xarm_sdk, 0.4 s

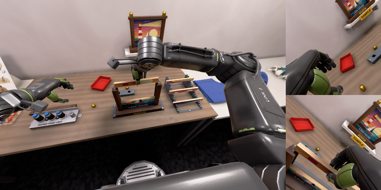R 468 -37 250, 7 1 -100, 99 13 7, 7, tips 16 34 124, 21 57 125, 4 56 125, -13 55 122, -28 54 109. L 458 292 223, 41 -10 -91, -88 21 -42, 49, tips 14 -15 124, 20 -78 126, 4 -79 125, -12 -79 122, -28 -81 109. Base. Camera 101 -9 552, 66 -11 -74, -15 -99 0
right.set_servo_cartesian([468.3, -37.0, 249.9, 175.8, -0.3, 97.3])
right.set_gripper_position(64)
right.move_thumb(15.6, 34.3, 123.9)
right.move_index(20.6, 56.9, 125.3)
right.move_middle(3.7, 56.0, 124.8)
right.move_ring(-12.7, 55.0, 121.7)
right.move_little(-27.8, 54.2, 109.0)
left.set_servo_cartesian([458.0, 292.2, 222.6, -154.9, 0.0, -103.5])
left.set_gripper_position(430)
left.move_thumb(14.5, -14.9, 124.1)
left.move_index(20.5, -78.1, 125.6)
left.move_middle(3.8, -78.8, 124.9)
left.move_ring(-12.4, -78.9, 121.7)
left.move_little(-28.0, -81.3, 108.8)
base.move(0.0, 0.0, 0.0)

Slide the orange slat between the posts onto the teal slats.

right.set_servo_cartesian([468.4, -37.3, 240.7, 175.8, -0.5, 97.4])
right.set_gripper_position(0)
right.move_thumb(14.9, 47.4, 119.8)
right.move_index(20.2, 48.5, 122.3)
right.move_middle(4.0, 52.7, 123.5)
right.move_ring(-12.5, 53.8, 121.1)
right.move_little(-27.8, 54.1, 109.0)
left.set_servo_cartesian([457.8, 291.8, 222.8, -154.9, 0.0, -103.5])
left.set_gripper_position(431)
left.move_thumb(14.6, -14.7, 124.1)
left.move_index(20.5, -78.0, 125.6)
left.move_middle(3.9, -78.8, 124.9)
left.move_ring(-12.4, -78.6, 121.7)
left.move_little(-27.9, -81.3, 108.7)
